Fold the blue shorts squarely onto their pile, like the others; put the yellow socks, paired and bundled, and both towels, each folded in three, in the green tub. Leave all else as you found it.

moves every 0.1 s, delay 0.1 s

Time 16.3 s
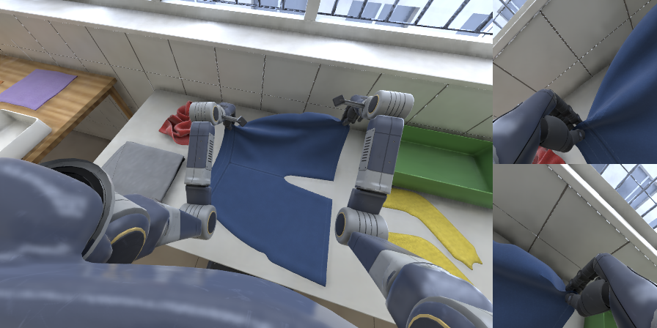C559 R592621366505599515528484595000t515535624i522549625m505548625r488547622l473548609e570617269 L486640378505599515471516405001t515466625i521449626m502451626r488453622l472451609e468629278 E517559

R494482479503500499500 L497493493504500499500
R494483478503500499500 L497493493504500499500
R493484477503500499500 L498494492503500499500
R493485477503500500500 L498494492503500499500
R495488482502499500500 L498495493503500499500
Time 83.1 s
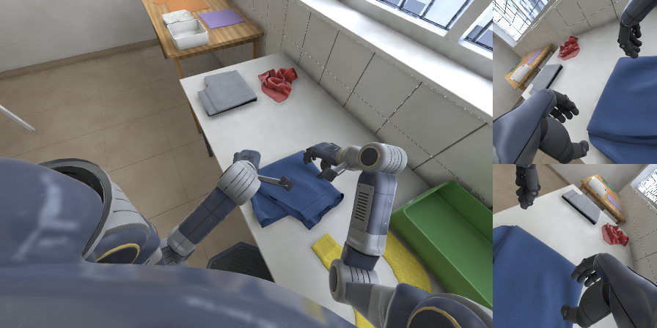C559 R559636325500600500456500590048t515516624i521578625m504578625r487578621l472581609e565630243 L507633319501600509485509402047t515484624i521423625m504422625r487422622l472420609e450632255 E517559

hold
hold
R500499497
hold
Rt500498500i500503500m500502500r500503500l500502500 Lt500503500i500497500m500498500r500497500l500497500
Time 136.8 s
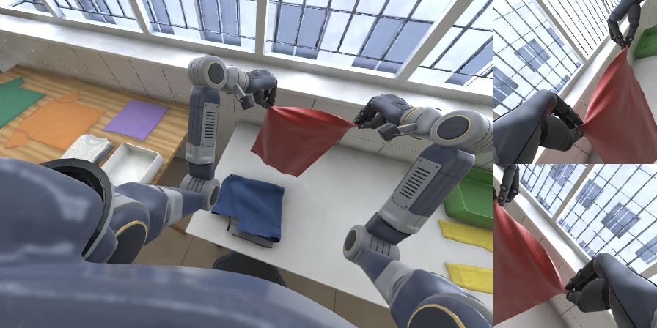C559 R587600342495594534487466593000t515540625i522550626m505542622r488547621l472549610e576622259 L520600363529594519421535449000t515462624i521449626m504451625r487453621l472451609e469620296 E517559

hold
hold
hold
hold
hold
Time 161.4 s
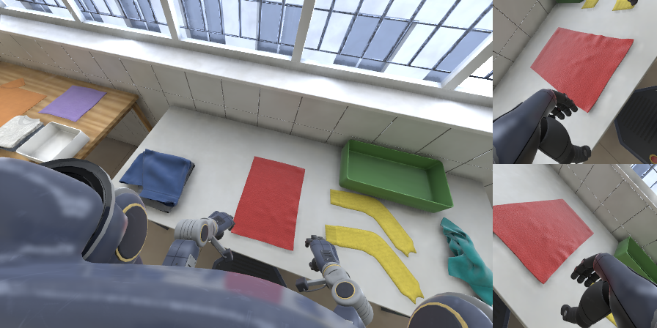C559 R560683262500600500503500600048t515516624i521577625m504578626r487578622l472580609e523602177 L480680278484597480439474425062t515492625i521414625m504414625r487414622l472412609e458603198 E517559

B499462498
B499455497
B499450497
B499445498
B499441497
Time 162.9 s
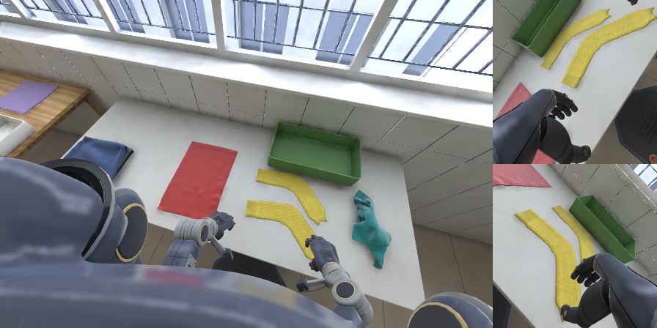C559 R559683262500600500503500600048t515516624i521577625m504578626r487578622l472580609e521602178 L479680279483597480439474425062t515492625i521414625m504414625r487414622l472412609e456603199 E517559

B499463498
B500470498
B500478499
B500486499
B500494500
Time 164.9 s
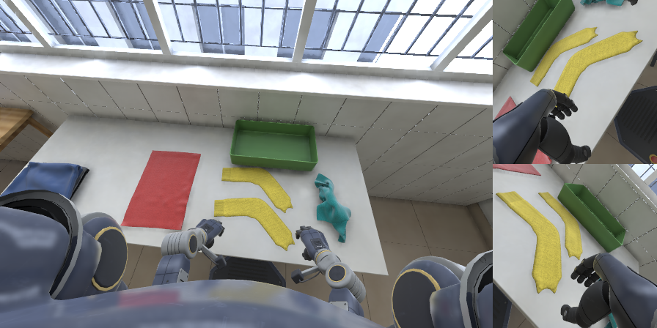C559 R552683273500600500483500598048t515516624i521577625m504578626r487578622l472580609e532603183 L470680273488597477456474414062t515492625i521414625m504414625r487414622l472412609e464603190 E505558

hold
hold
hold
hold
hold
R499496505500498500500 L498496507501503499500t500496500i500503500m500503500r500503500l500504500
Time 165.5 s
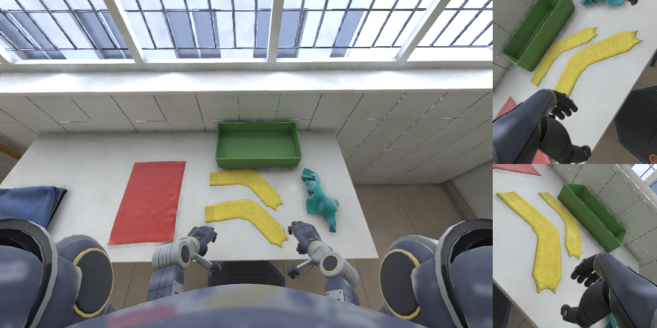C558 R548683277500600500474500597048t515516624i521577625m504578626r487578622l472580609e536603185 L466680270490597476464474410062t515492625i521414625m504414625r487414622l472412609e468604186 E500558

R498492511500497500500 L496492514503506498500t500494500i500505500m500505500r500505500l500505500
R496488517501495500500 L493487522504510497500m500505500r500505500l500505500
R495485521501494500500 L491485529504512496500t500496500i500505500m500505500r500505500l500504500
R495484522501493500500 L491484533505513496500t500497500i500502500m500501500
R495484523501493501500 L492484534505514496500t501487498i500507499m500504499
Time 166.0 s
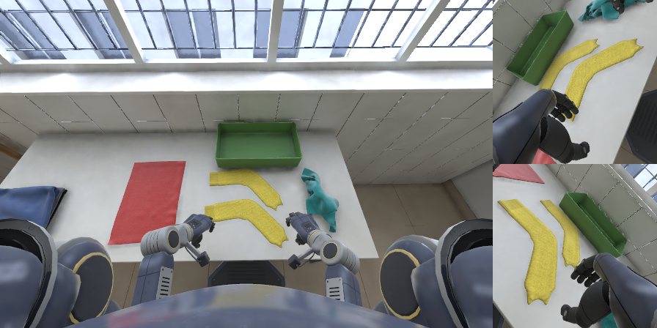C558 R546677285500600501466499594048t515516624i521577625m504578626r487578622l472580609e537607189 L463674281492598484449482416050t515486625i521421625m504421625r487421622l472419609e461612192 E500558

R495486522500493501500 L494485534505514496500t500497500i500502500m500502500
R496487522501493500500 L495487534506514496500t500502500m500501500
R495488521501493500500 L495489534506514496500i500498500
R495489521501493501500 L495490535505513496500i500499500
R495490521501493501500 L496492536504513496500
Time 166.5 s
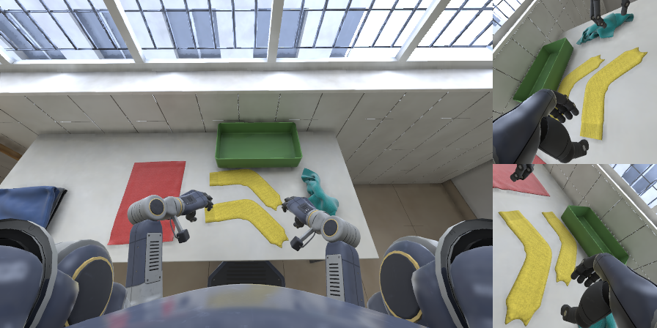C558 R543670297499600502454497589048t515516624i521577625m504578626r487578622l472580609e542617198 L460667300497600496427495432045t515483624i521423625m504422625r487422622l472420609e454626211 E500558

R495491521501493500500 L497494537503514496500
R495492521501493500500 L498495538502515497500
R495492520501494501500 L498495539501515498500
R495492520501494501500 L499495539501515499500
R495493519501493501500 L499495540501515499500
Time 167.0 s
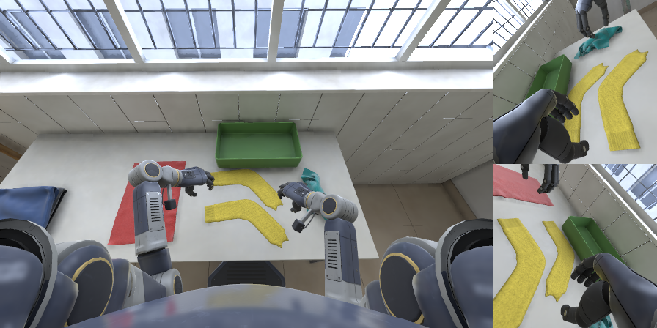C558 R541665309497600504443495582048t515516624i521577625m504578626r487578622l472580609e548626211 L459664322503600500411502455046t515484624i521422625m504422625r487422622l472420609e451633239 E500558

R495494519501493501500 L500495540501515498500
R495494519501494501500 L500495541501515498500
R495494519500494500500 L501496542501514498500
R495495518501494500500 L502497541501514499500
R496497514501495501500 L502498532501512499500
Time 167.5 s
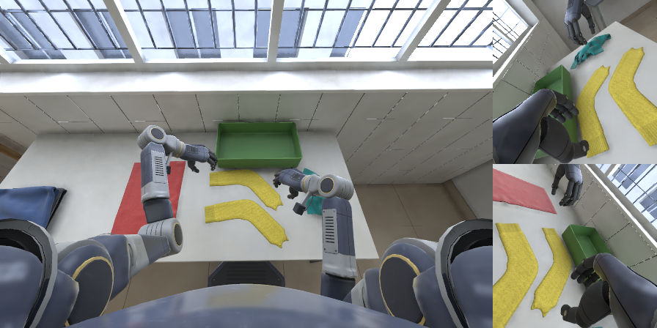C558 R538662320496600504433494574048t515516624i521577625m504578626r487578622l472580609e552631225 L460662345506600500402506482046t515484624i521422625m504422625r487422622l472420609e447628269 E500558

R497498508501497501500 L501499521501508499500
R499498503 L501499510
hold
R500499499500500500500 L500499498501500500500
R500500499
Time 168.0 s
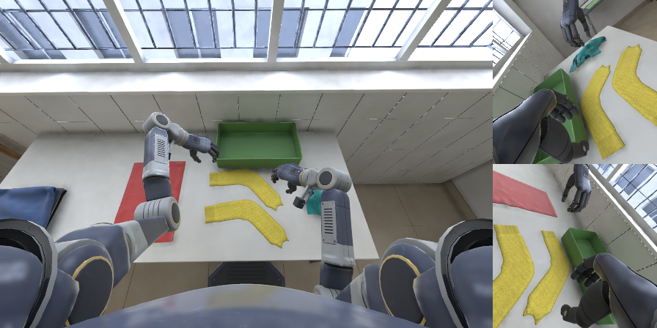C558 R537662323495600505430493571048t515516624i521577625m504578626r487578622l472580609e553632231 L460662353507600500401507492046t515484624i521422625m504422625r487422622l472420609e444622281 E500558

hold
hold
hold
R501499498
hold
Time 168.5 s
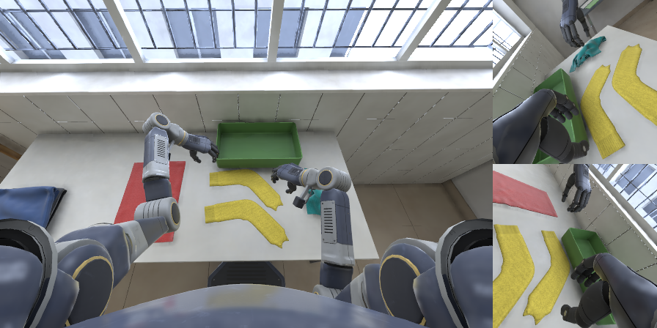C558 R537662323495600505430493571048t515516624i521577625m504578626r487578622l472580609e553632231 L460662353507600500401507492046t515484624i521422625m504422625r487422622l472420609e444622281 E500558

hold
hold
R500500499
R500503499e500504502 L500503499e497503500
R500509499e500510502 L500509499e497510500
R500516499e500517502 L500516499e499516501
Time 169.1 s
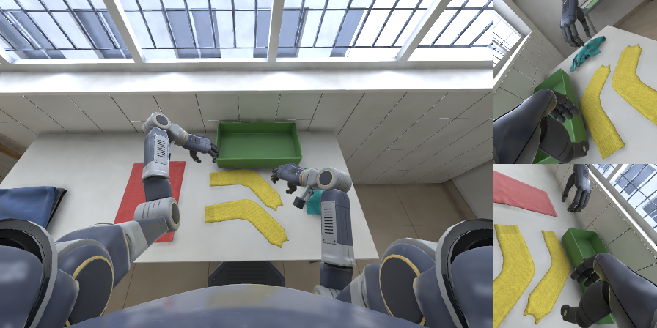C558 R537662323495600505430493571048t515516624i521577625m504578626r487578622l472580609e553632231 L460662353507600500401507492046t515484624i521422625m504422625r487422622l472420609e444622281 E500558

R500521499e500520501 L501521499e500520501
R500526499e500521500 L500525499e500521500
R500525499e500521500 L500525499e500521500
R500521498e500521501 L500521499e500520501
R500519498e500521501 L500519499e500520501
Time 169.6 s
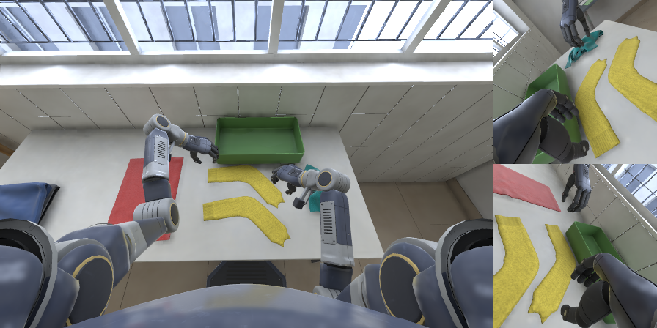C558 R537663323495600505430493571048t515516624i521577625m504578626r487578622l472580609e553632230 L460664353507600500401507492046t515484624i521422625m504422625r487422622l472420609e444622281 E500558

R500521499e500521501 L500520499e500520501
R501521499e500521502 L500520499e500520501
R501520499e501521502 L500520499e500520501
R500519499e501521502 L501519499e500520501
R500519499e500521502 L501519499e500520501
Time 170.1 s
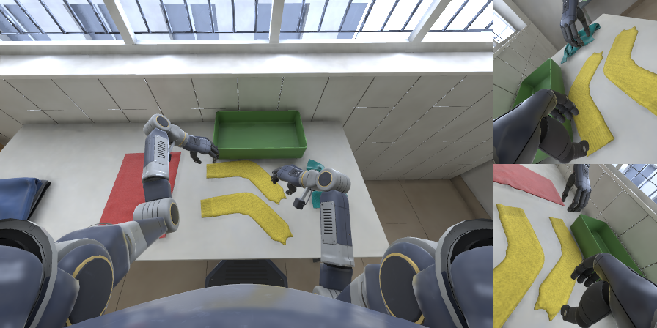C558 R537664323495600505430493571048t515516624i521577625m504578626r487578622l472580609e553632230 L460664353507600500401507492046t515484624i521422625m504422625r487422622l472420609e444622281 E500558

R500519499e500521502 L500519499e500520501
R500516499e501521503 L500516499e500520501
R500510499e501517503 L500510499e500516501
hold
hold
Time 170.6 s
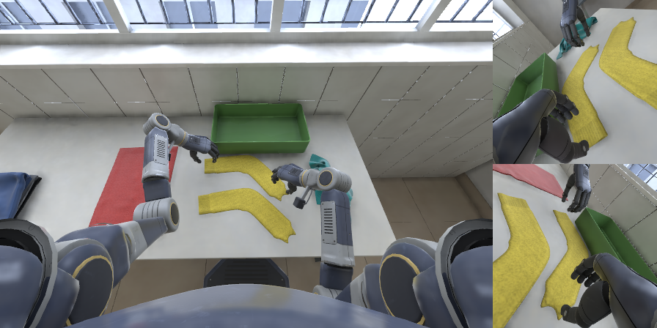C558 R537662323495600505430493571048t515516624i521577625m504578626r487578622l472580609e553632231 L460662353507600500401507492046t515484624i521422625m504422625r487422622l472420609e444622281 E500558

hold
R500501499
hold
R500501499
R500503499 L500503499
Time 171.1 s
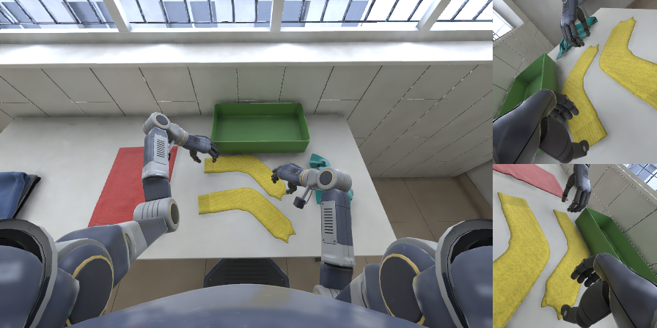C558 R537662323495600505430493571048t515516624i521577625m504578626r487578622l472580609e553632231 L460662353507600500401507492046t515484624i521422625m504422625r487422622l472420609e444622281 E500558

R500506499 L500506499
R501510499 L501510499500500499500
R501513499501500501500 L501513499
R500514499 L501514499
R500514498501500501500 L500513499501500499500
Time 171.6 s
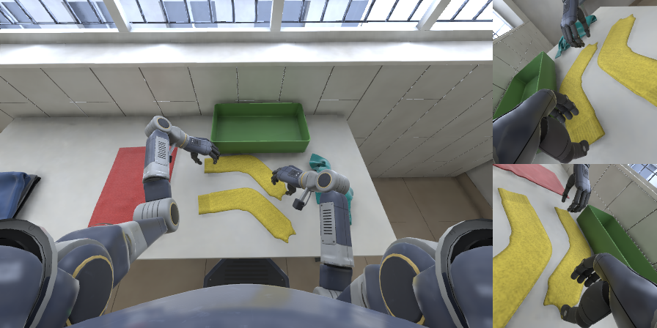C558 R537666323495600505430492571048t515516624i521577625m504578626r487578622l472580609e552632229 L460666353508600500401508492046t515484624i521422625m504422625r487422622l472420609e444622281 E500558

R501514498 L500513499
R501514499501500501500 L501513499
R500510499 L501510499500500499500
R500507499 L501506499
Rm500499500 L500504499t499500500
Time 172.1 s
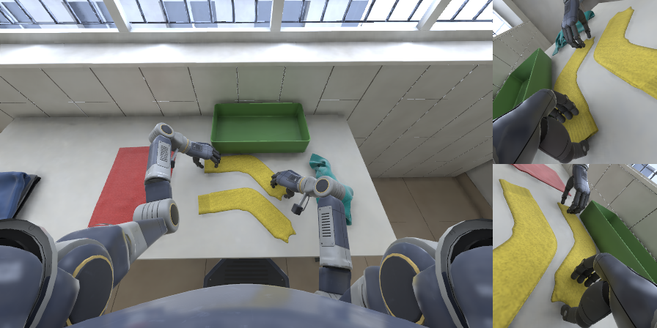C558 R537673323493600507430490571048t515515624i521577625m504578626r487578622l472580609e552632228 L461673353510600501401510492046t516484624i521422625m504422625r487422622l472420609e444622281 E500558

hold
Rt500500501
R500504499
Rt499505501i500495500m500494500r500495500l500496500 Lt499496500i500505500m500505500r500505500l500505500
R499505500501500501500 L502503499500500499500
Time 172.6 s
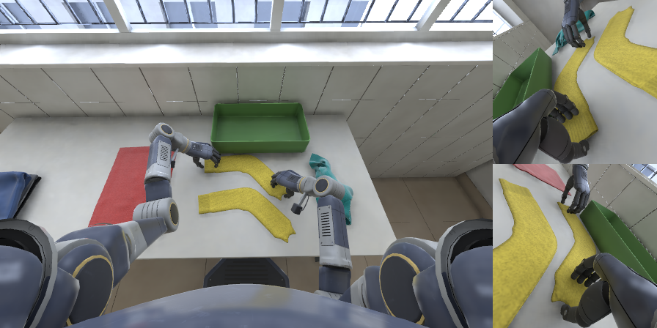C558 R537673324493600507430491571046t515516624i521577625m504577626r487578622l472580609e552632229 L460673354509600501401509492046t516483624i521423625m504422625r487422622l472420609e443622282 E500558

R498505501t500505500i500495500m500494500r500495500l500496500 L504503499500500498500i500505500m500505500r500505500l500505500
R498505501502499502500i500495500m500494500r500495500l500496500 L505503499500500497500t499496500i500505500m500505500r500506500l501505500
R497505502i500495500m500494500r500495500l500495500 L504504499t500496500i500505500m500505500r500506500l501505500
R497505502502500502500i500495500m500494500r500495500l500495500 L504504499500500497500t500495500i500505500m500505500r500506500l500505500
R496506502502500502500t499507500i500495500m500494500r500495500l500495500 L505504499500500497500t500499500i500505500m500505500r500506500l500505500
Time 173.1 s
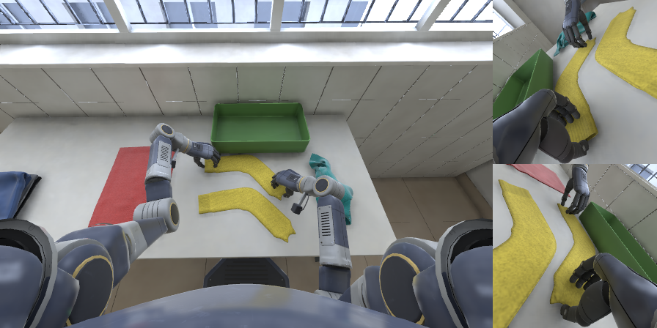C558 R536673325492599508430489571037t516516625i521568625m504567626r487569622l472572609e552632229 L462673354511599501401511492037t515483624i521431625m504431625r487431622l473429609e444622282 E500558

R497506502502500503500i500495500m500494500r500495500l500495500 L505504499500500497500i500505500m500505500r500506500l500505500
R497506502503500503500t500508500i500495500m500494500r500495500l500495500 L504505499500500496500i500505500m500505500r500506500l500505500
R497506502503500503500t500509499i500495500m500494499r500495500l500494500 L504505499500500495500t500498500i500505500m500505500r500506500l500505500
R496507502503500504500t500510499i500495500m500494499r500495500l501494500 L504506499500500495500i500505500m500505500r500506500l500505500
R497507502504500505500t500509500i500494500m500494500r500494500l501494500 L505506499500501494500i500505500m500505500r500506500l500506500
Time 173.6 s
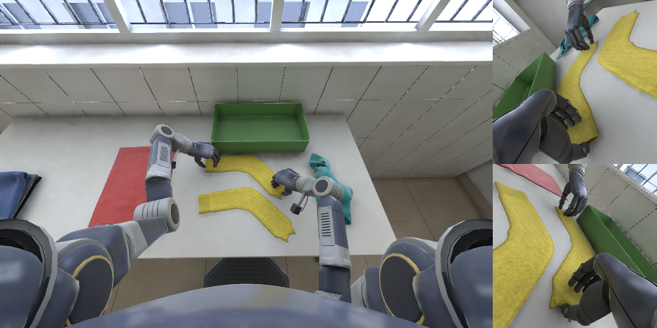C558 R535673326489599512431484570025t515519625i521561626m504557625r487561622l472564609e552632229 L463673355516599502402516492033t515487624i521439625m504439625r487441622l472437609e444622282 E500558

R498507501504499505500t500507500i500494500m500495500r500494500l500494500 L505507499500501493500i500505500m500505500r500506500l500506500
R497507501505499505500t500506500i500494500m500495500r500494500l500494500 L505507499500500492500i500506500m500505500r500506500l500506500
R497507502505500505500t500506500i500494500m500495500r500494500l500494500 L504508498500500492500i500506500m500505500r500506499l500506500
Rt500506500i500494499m500495500r500494500l500494500 Li500506500m500505500r500506499l500506500
R499506501501500502500t500504501i500494499r500494500l500494500 Li500506499m500505500l501506500
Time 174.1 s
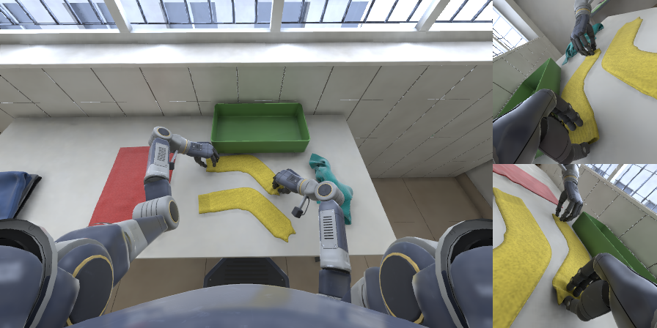C558 R534673327482597519432474569004t515532624i521552626m504549626r487552622l472554610e551631227 L464672355525597503403525492025t515487624i521447626m504447626r487450622l472446610e443621283 E500558

Rt500504501i500496499 Li500505498m500506499
Rt500504500 Lt500489500i500504499m500501499
Rt500506500 Lt501478497i499507497m500503498
Rt500503499i500498499 Lt502467492i498513494m501505497
Rt501515495i499491496m501495497 Lt503467489i498515492m501509496
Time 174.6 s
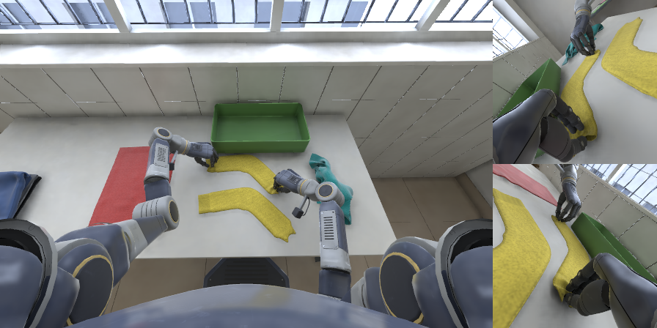C558 R534673327481596519433473569000t515536625i521550626m504548626r487547622l472549610e551631227 L465673355525597503404525492001t515471623i520457623m504453624r487453621l473451610e443621283 E500558

Rt502526489i498484493m501492495 Lt503476491m501508497
Rt503532485i497480491m501490494 Lt503479492m500508497
hold
Lt503478491
hold
hold
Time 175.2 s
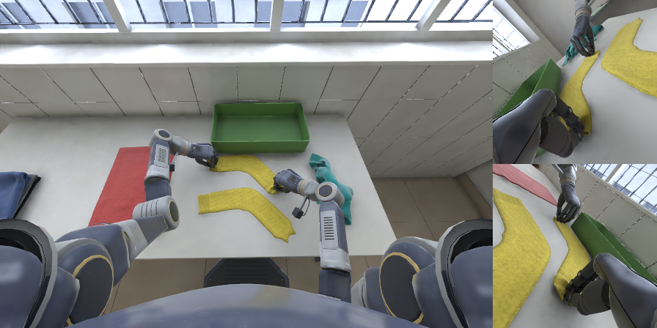C558 R534673327481596520433473569000t516538624i521550625m505548626r487547622l472549610e551631226 L465674354527596503404527492000t516464621i521456623m507455625r487453621l473451610e443622282 E500558

R499498498 L500496498499500499500
R499491498501500501500 L500489498
R499481497 L500480498500500498500
R500475495502500502500 L500474496501500498500
R500474494 L500473494500500498500
R501474494501499501500 L500475492500500498500
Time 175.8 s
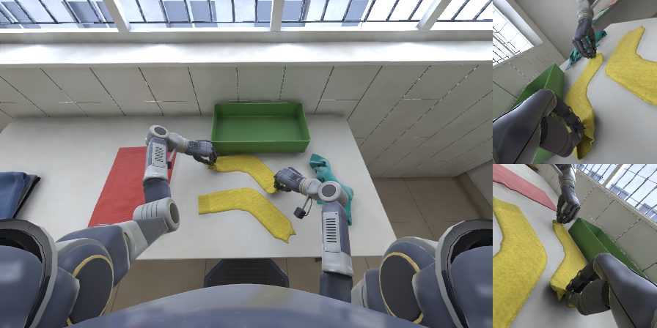C558 R534666325479596521433471568000t516538624i521550625m505548626r487547622l472549610e550631224 L465666353529596503405529492000t516463621i521456623m507454625r487453621l473451610e444622280 E500558

R501474492 L500475489
R500475490500498500500 L500474486
R500477487 L500476483500499500500
R500479485500499500500 L501479480
R500485483500498501500 L500485478
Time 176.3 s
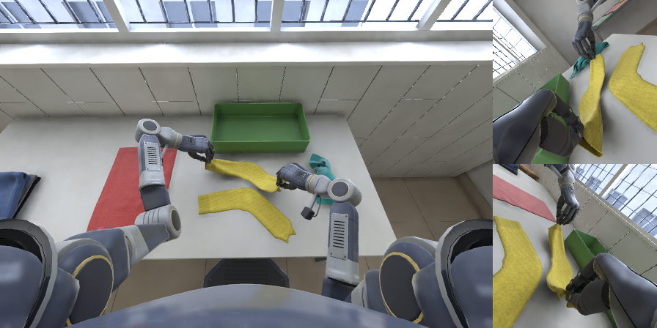C558 R534652321478595521432469566000t516538624i521550625m505548626r487547622l472549610e550630222 L465652347530595503405530491000t516463621i521456623m507454625r487453621l473451610e445625275 E500558

R501492482 L499491478499499500500
R501496481500498500500 L499496477499498500500
R501497479 L499497475500498499500
R501497477500498500500 L499498472500498499500
R501498476 L499498472500498500500
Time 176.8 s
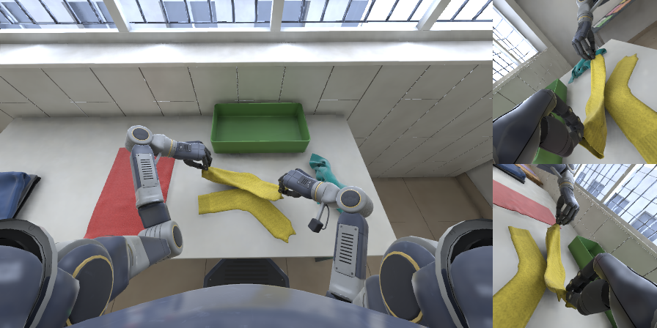C558 R534647311477595521430469564000t515538624i521549625m505548626r487547622l472549610e547628215 L465647335531595504406531489000t516463621i521456623m507454625r487453621l473451610e447629265 E500558

R501499480500499500500 L499499477500498500500
R501500486 L499500483
R501500493 L500500491
hold
hold
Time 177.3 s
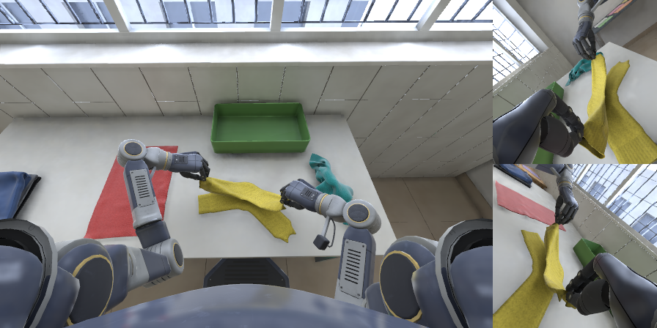C558 R534647303477595521429469563000t515538624i521549625m505548626r487547622l472549610e545624208 L464647324531595505406531486000t516463621i521456623m507454625r487453621l473451610e448632256 E500558

hold
hold
hold
hold
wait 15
R499500495 L501500494
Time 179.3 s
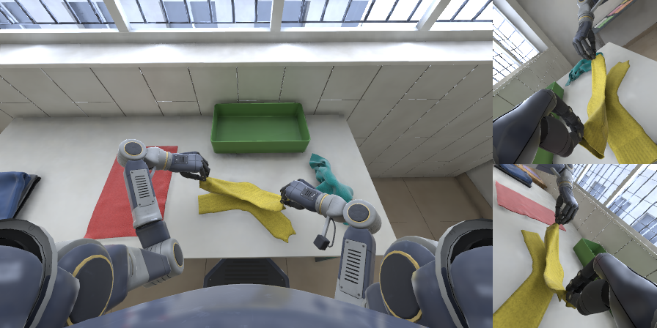C558 R534647303477595520429469563000t515538624i521549625m505548626r487547622l472549610e545624208 L464647324531595505406531486000t516463621i521456623m507454625r487453621l473451610e448632256 E500558

R498501490e493495492 L503500489
R498502485e491491488 L504502485
R498504484 L503504483
R499508486 L502507484
R500511488 L501511487
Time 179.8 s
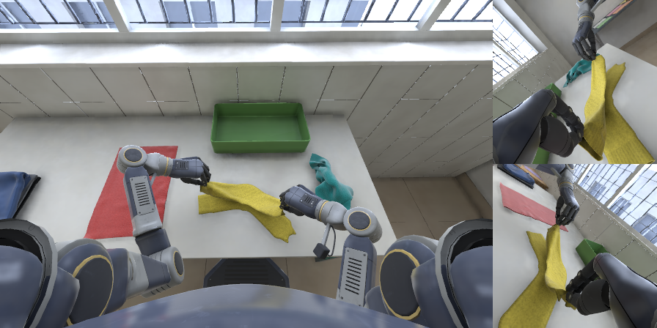C558 R533648297477595520429469563000t515538624i521549625m505548626r487547622l472549610e541620202 L465648319531595505406531486000t516463621i521456623m507454625r487453621l473451610e449633250 E500558

R501516490 L501516490
R501519491 L501519491
R501520491 L501520492
R500520492 L500520492
R500520493499500499500 L500520493500500501500
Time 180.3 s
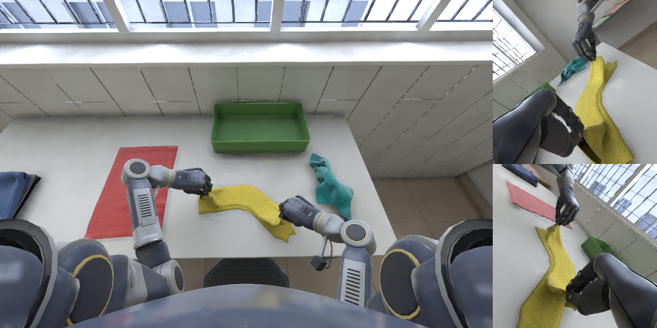C558 R534657292477595520429469563000t515538624i521549625m505548626r487547622l472549610e539616197 L466657313531595505406531486000t516463621i521456623m507454625r487453621l473451610e451633243 E500558

R500519493 L500519493500500502500
R501519493499500499500 L501518493500500502500
R501518494499500498500 L501518494500500502500
R500514496 L501514496
R500510497 L500510497500500501500
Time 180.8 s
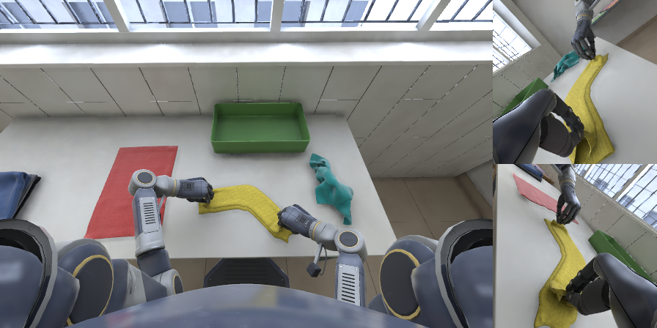C558 R534668289479596519428472564000t515538624i521549625m505548626r487547622l472549610e539614195 L466668310528596504405528486000t516463621i521456623m507454625r487453621l473451610e451633238 E500558

R500505498 L500505498
hold
hold
hold
R500499497 L500499496
R501499495 L499499492
